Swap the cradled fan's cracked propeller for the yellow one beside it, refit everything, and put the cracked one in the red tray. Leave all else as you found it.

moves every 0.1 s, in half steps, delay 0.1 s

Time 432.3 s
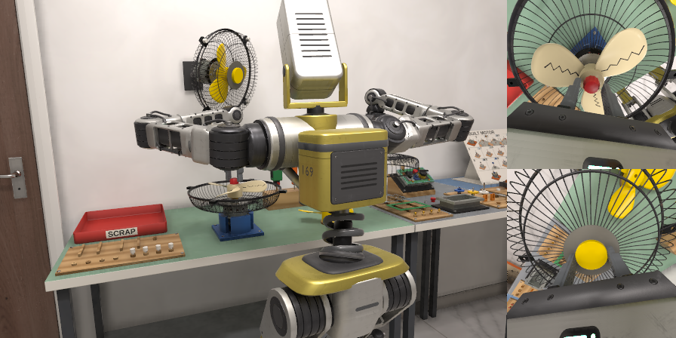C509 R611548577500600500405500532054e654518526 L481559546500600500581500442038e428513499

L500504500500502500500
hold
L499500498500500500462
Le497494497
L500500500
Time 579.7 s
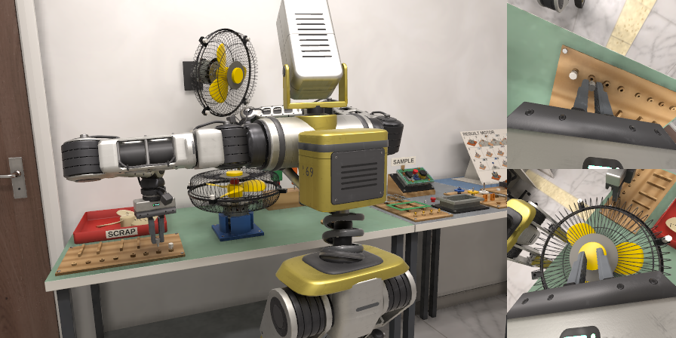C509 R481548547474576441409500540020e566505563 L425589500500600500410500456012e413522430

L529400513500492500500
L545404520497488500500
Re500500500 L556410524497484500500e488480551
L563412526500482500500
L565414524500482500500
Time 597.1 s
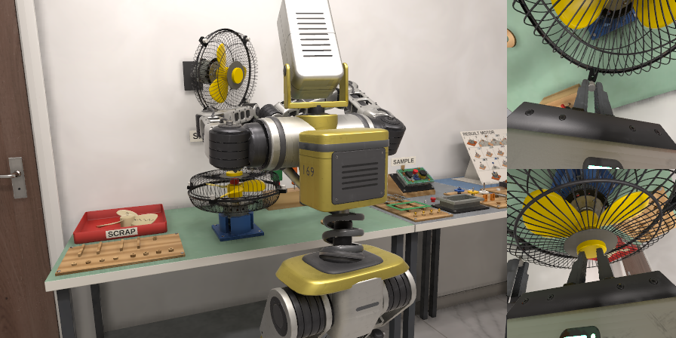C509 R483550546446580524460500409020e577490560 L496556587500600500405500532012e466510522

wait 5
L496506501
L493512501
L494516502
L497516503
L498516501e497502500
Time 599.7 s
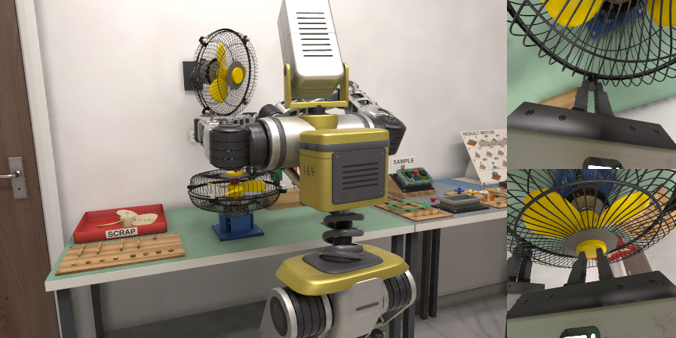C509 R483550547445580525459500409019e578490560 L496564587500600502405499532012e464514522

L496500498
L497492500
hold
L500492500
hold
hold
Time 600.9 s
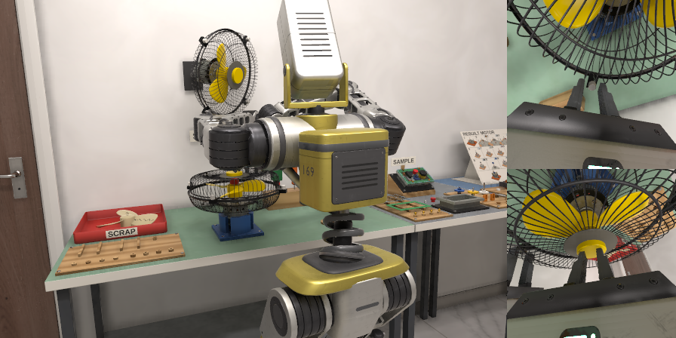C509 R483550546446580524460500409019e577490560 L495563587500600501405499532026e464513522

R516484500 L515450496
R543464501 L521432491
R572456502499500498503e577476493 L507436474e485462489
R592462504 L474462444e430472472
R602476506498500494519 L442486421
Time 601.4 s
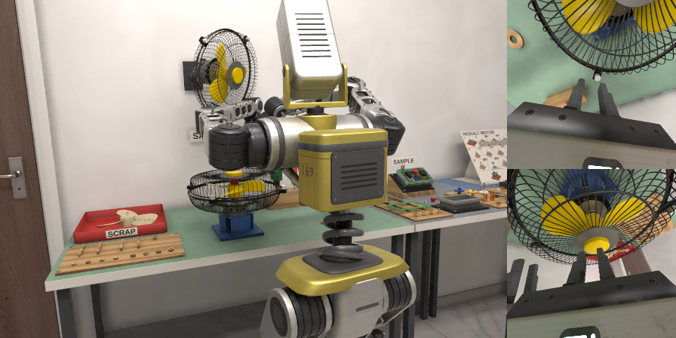C509 R491544546447582523460500409023e586487559 L499550584500600501405500532026e465506521

R610490510494500487500 L431498411499500498500
R614500515492500478527 L432500409
R615508516488500473500 L432502409
R614512515487500472528e580520477 L430502410e414502425
R615512516488500471500e575520474 L430502410497500500500
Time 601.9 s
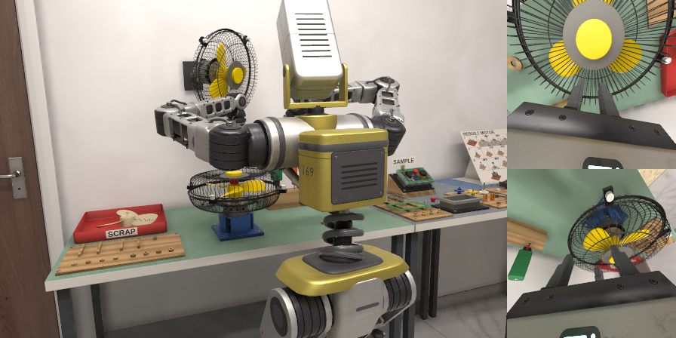C509 R520541549459589518459500409069e613490556 L482547561500600501405499532026e437506506

R602510514488500473513e560520476 L432500409497498500508
R580510512491500479500e546518480 L433500407497496500500
R550506507494500487500 L435498406497490500528
R523502502 L438494403499482498500
R506502501 L442490402500478500532
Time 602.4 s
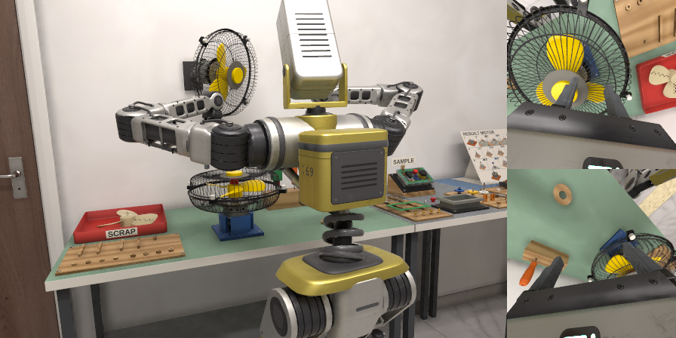C509 R543543553477597510460500408110e628495550 L463547535500600500404500527062e417508478

R500502500500500497500 L444488401498476501500
L451490410497476500518
L462494430497480500500
L477496457497488500500
L489498481
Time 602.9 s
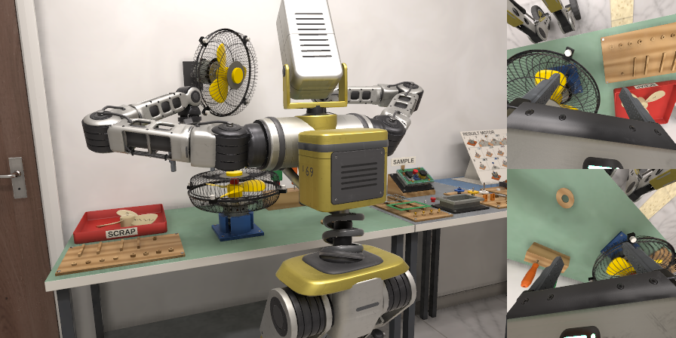C509 R543544552478597510460500408110e627495550 L451544514500600500400500509110e411510458

hold
L500502500500500500500
hold
hold
hold
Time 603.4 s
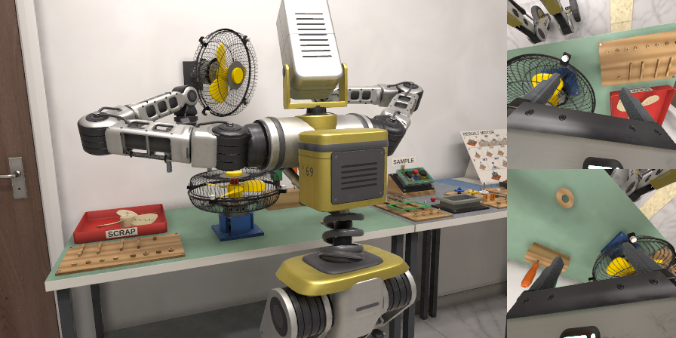C509 R543544553478597510460500408110e627495550 L450544512500600500400500507110e411511456

hold
hold
hold
hold
hold
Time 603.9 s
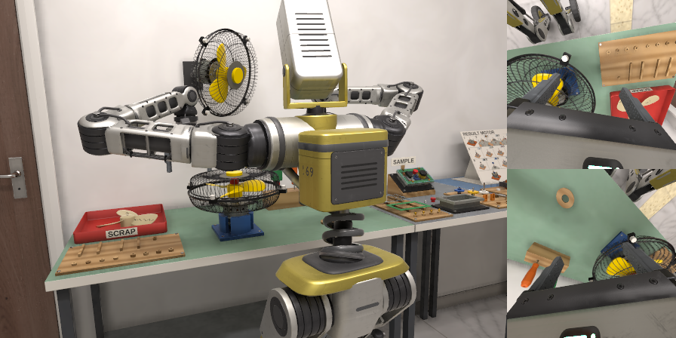C509 R543544553478597510460500408110e627495550 L450544512500600500400500507110e411511456

done
